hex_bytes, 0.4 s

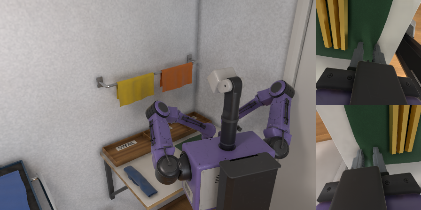R 375 987 1315, 1 100 0, -57 1 82, 23. L 244 987 1225, 1 100 0, 57 0 -82, 25. Base. Camera 1001, -1 45 89, 100 3 0

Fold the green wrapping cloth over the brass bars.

8018268008197FC7F9CEE8007DC8007FC7EA7FECAD800800800
